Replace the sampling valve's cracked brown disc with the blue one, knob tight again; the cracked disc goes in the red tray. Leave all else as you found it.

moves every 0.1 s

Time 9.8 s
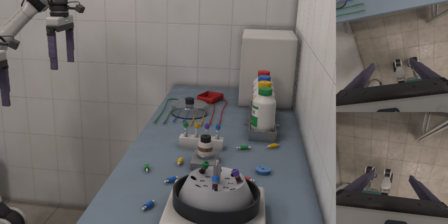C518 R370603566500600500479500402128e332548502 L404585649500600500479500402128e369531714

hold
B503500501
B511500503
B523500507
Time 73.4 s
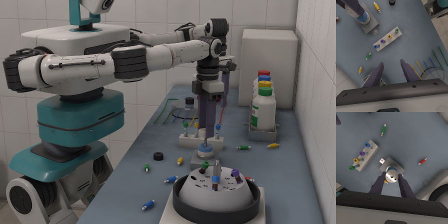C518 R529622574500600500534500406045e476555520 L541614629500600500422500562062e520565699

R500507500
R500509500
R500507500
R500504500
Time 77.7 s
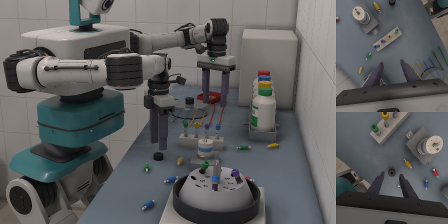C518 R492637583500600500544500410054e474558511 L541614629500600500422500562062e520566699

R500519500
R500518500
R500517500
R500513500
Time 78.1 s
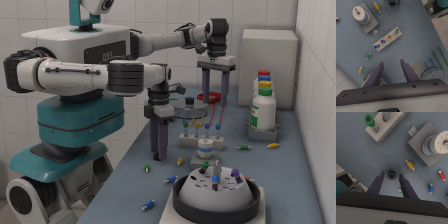C518 R492645583500600500544500410054e474562512 L541614629500600500422500562062e520566699

R500509500
hold
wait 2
R500500500500500500460
R500500500500501500460
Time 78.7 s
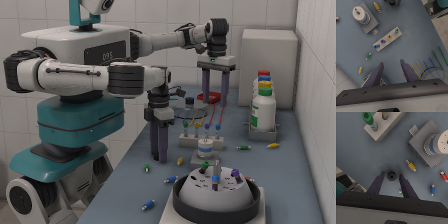C518 R492646583500600500544500410054e474564512 L541614629500600500422500562062e520566699

R500500500500501500460
hold
R500500500500499500467
hold
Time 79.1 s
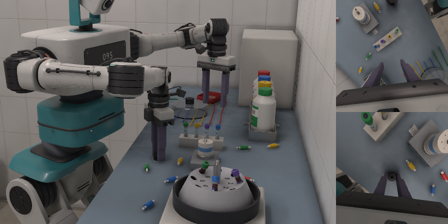C518 R492646583500600500543500410030e474564512 L541614629500600500422500562062e520566699

R500493500
R500481500
R501470500
R502463499
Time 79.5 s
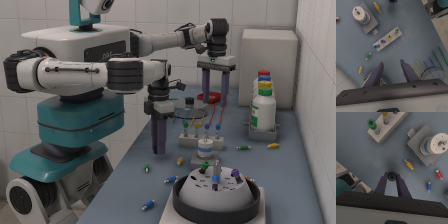C518 R492641583500600500544500410030e474560511 L541614629500600500422500562062e520566699

R507460498
R515459497
R524463494
R534472492
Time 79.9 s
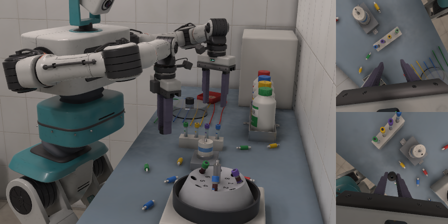C518 R499621582500600500544500410030e472552511 L541614629500600500422500562062e520566699

R541483490
R544492490
R542499490
R538503490
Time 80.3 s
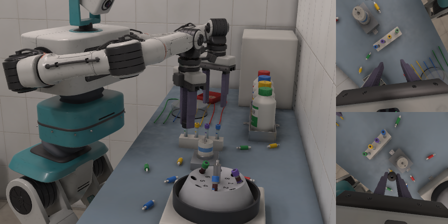C518 R515616578499600500544501410030e474552516 L541614629500600500422500562062e520566699

R532506492
R525508494
R517509496
R510509497
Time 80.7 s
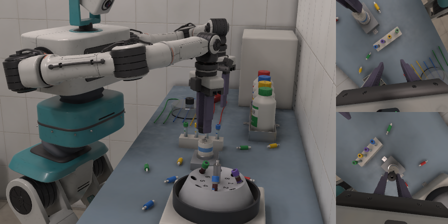C518 R528620574499600500543500410030e476554520 L541614629500600500422500562062e520566699

R505507499
hold
hold
hold
hold
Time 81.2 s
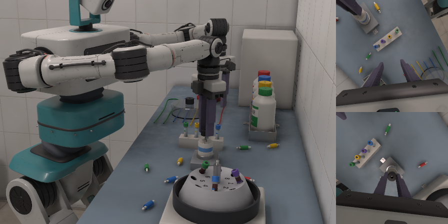C518 R529621574500600500544500410030e477555521 L541614629500600500422500562062e520566699

R500504500
R500507501
R500508501
R500507500
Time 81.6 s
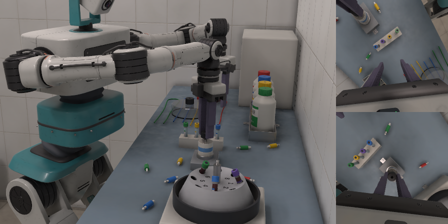C518 R529624574500600500543500410030e477557521 L541614629500600500422500562062e520566699

R500507499
R500506500
R500503500
hold
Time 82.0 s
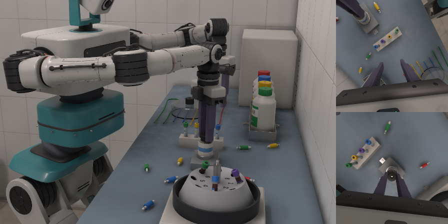C518 R529626574500600500543500410030e477558520 L541614629500600500422500562062e520566699

hold
R500501500500518500500e499497499
R500501500500537500500
R500501500500548500500
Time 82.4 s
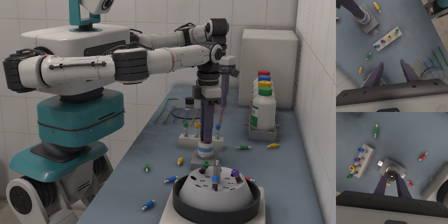C518 R529626574500600500509500400030e477557520 L541614629500600500422500562062e520565699

R500501500500553500500
R500501500500555500500
R500501500500556500500
R500501500500557500500
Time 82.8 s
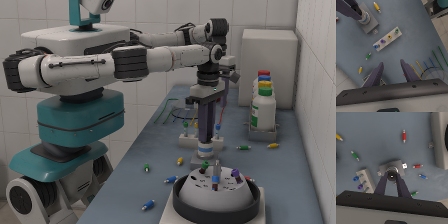C518 R529626574500600500432500426030e476555520 L541614629500600500422500562062e520566699

R500501500500557500500e499492501
R500501500500556500500
R500501500500556500500
R500501500500556500500
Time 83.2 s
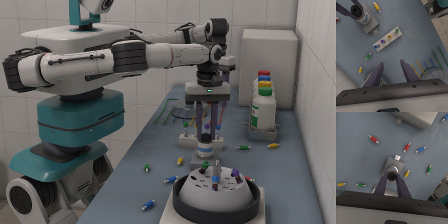C518 R529626574500600500400500502030e476552521 L541614629500600500422500562062e520565699

R500501500500556500500
R500501500500556500500
R500501500500556500500
R500501500500556500500
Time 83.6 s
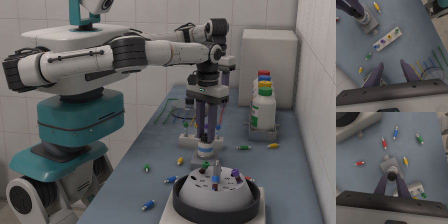C518 R529626574500600500436500576030e476550521 L541614629500600500422500562062e520565699

R500501500500556500500
R500501500500556500500e499491504
R500501500500556500500
R500501500500556500500
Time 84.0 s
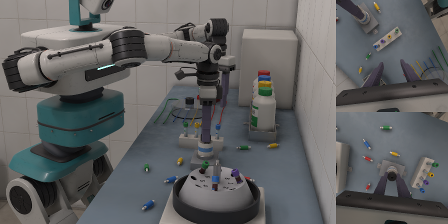C518 R529626574500600500514500599030e475547523 L541614629500600500422500562062e520565699

R500501500500556500500
R500501501500557500500
R500501501500556500500
R500501501500550500500
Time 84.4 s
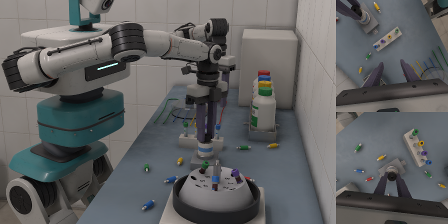C518 R529626574500600500583500556030e475543525 L541614629500600500422500562062e520565699

R500501500500542500500
R500501500500525500500
hold
R500501500500501500500
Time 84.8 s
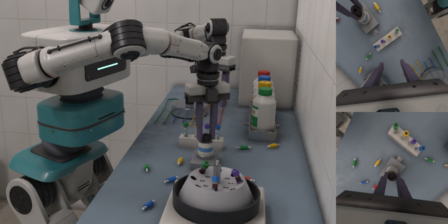C518 R529626574500600500596500528030e474541526 L541614629500600500422500562062e520565699

hold
R500501500500500500514
hold
hold
hold
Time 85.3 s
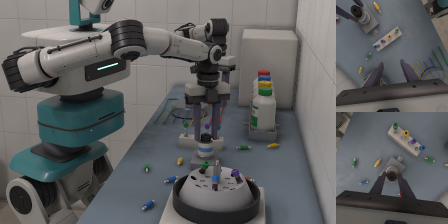C518 R529626574500600500596500527044e474542526 L541614629500600500422500562062e520565699

R500500501500496500500
R500500500500481500500
R500500499500464500500
R500500499500451500500
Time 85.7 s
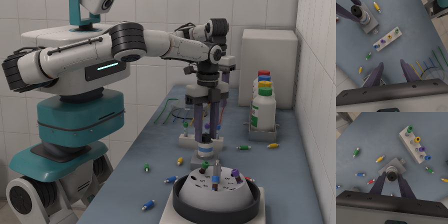C518 R529626574500600500579500561044e475543525 L541614629500600500422500562062e520565699

R500500500500445500500
R500500500500443500500e501506497
R500500500500442500500
R500500500500441500500
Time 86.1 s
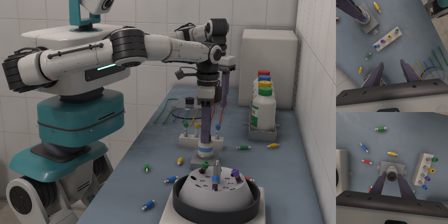C518 R529626574500600500505500600044e475546523 L541614629500600500422500562062e520566699

R500500500500441500500
R501500500500442500500
R500500500500442500500
R500500500500442500500
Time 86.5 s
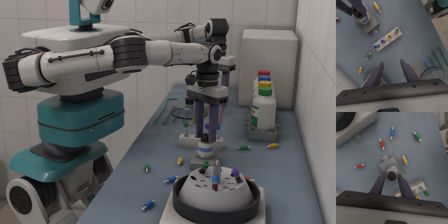C518 R529626574500600500434500575044e476550522 L541614629500600500422500562062e520566699

R500500500500442500500
R500500500500441500500
R500501500500441500500
R500500500500442500500
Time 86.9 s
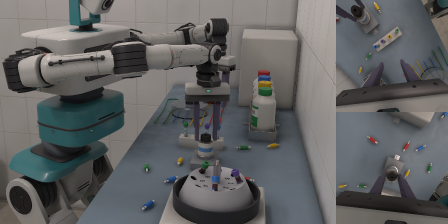C518 R529626574500600500401501485044e476553520 L541614629500600500422500562062e520566699

R500500500500442500500
R500500500500442500500
R500500500499442500500
R500500500499441500500
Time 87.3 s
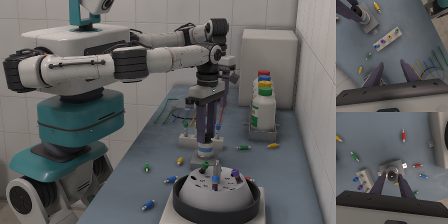C518 R529626574500600500448500414044e476556520 L541614629500600500422500562062e520566699

R500500501500442500500e500501500
R500500500500448500500
R500500500500456500500
R500500500500474500500
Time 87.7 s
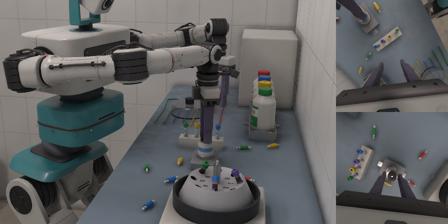C518 R529626574500600501517501402044e477557520 L541614629500600500422500562062e520565699

hold
hold
hold
R500501500500500500460
R500500500500500500460
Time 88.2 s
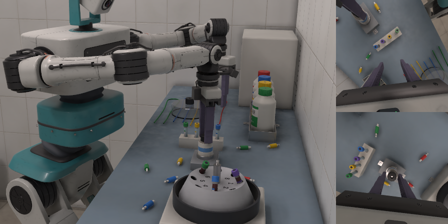C518 R529626574500600500520500402042e477557520 L541614629500600500422500562062e520565699

R500500500500500500460
R500500500500500500468
hold
hold
R500500500500509500500
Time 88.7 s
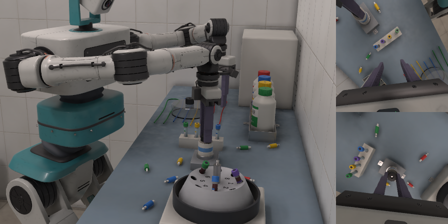C518 R529626574500600500519500402030e477557520 L541614629500600500422500562062e520565699

R500500500500526500500
R500500500500541500500
R500500500500551500500
R500500500500555500500
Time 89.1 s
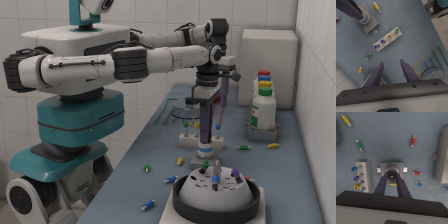C518 R529626574500600500455500410030e476556520 L541614629500600500422500562062e520565699

R500500500500556500500
R500500500500556500500
R500500500500556500500
R500500500500556500500e499492502
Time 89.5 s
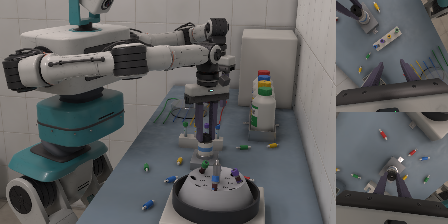C518 R529626574500600500404500474030e476554521 L541614629500600500422500562062e520565699

R500500500500556500500
R500500500500556500500
R500500500500556500500
R500500500500556500500
